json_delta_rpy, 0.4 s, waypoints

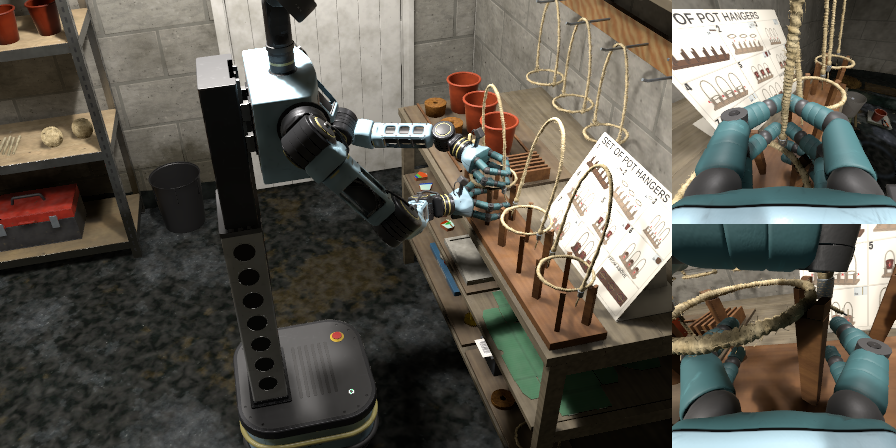R 595 -36 830, 99 8 -8, 7 -99 -12, 94, tips 19 -55 132, 19 56 131, -19 55 131, -19 -55 131. L 600 -77 920, 49 -85 -19, -87 -50 0, 0, tips 19 5 129, 19 -2 129, -19 -9 130, -19 7 130. Base. Camera -63 -1539 1931, 11 80 -59, 98 -18 -7

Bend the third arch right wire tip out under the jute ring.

{"right": {"position": {"x": 8.3, "y": 2.7, "z": 1.8}, "rotation": {"roll": 1.8, "pitch": 0.2, "yaw": 0.0}, "thumb": {"thumb_x": 0.0, "thumb_y": 0.1, "thumb_z": 0.0}, "index": {"index_x": 0.0, "index_y": 0.1, "index_z": -0.1}, "middle": {"middle_x": 0.0, "middle_y": 0.3, "middle_z": 0.0}, "ring": {"ring_x": 0.0, "ring_y": -0.4, "ring_z": -0.1}}, "left": {"position": {"x": 2.1, "y": 3.8, "z": -0.5}, "rotation": {"roll": -0.3, "pitch": 0.0, "yaw": 0.0}, "thumb": {"thumb_x": 0.0, "thumb_y": -19.9, "thumb_z": -12.5}, "index": {"index_x": 0.0, "index_y": 29.1, "index_z": -22.8}, "middle": {"middle_x": 0.0, "middle_y": 37.0, "middle_z": -27.4}, "ring": {"ring_x": 0.0, "ring_y": -36.2, "ring_z": -28.2}}, "base": {"forward": 0.1, "left": 0.2, "turn_left": 0.0}}
